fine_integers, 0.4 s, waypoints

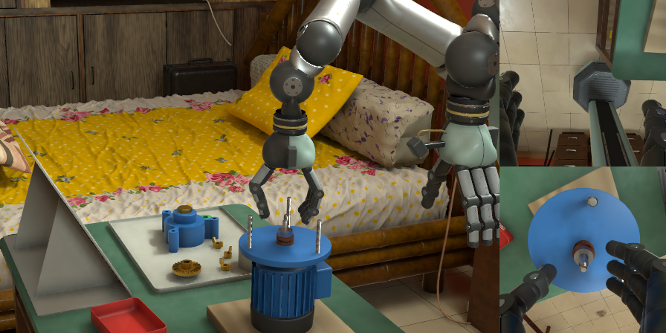R 581 -101 248, 0 -1 -100, -95 30 -1, 54, tips 0 -38 145, 23 33 147, 0 34 147, -23 33 147. L 449 214 338, 0 0 -100, 0 -100 0, 126, tips 0 76 145, 23 -74 147, 0 -74 147, -23 -74 147. Base. Camera 1162 1165 781, -36 -88 -31, -93 37 2
58092,-10129,24773,18509,-25350,158,5435,0,-3794,14508,2303,3278,14660,0,3411,14699,-2303,3328,14682,44859,21352,33836,31407,11,-44,12610,0,7573,14486,2303,-7403,14656,0,-7403,14656,-2303,-7404,14656,0,0,0

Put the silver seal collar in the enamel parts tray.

58109,-10140,21947,18511,-25356,147,2175,0,-2034,14517,2303,1776,14662,0,1868,14703,-2303,1823,14684,44854,21344,33835,31410,10,-45,12610,0,7573,14486,2303,-7403,14656,0,-7403,14656,-2303,-7404,14655,14,12,1
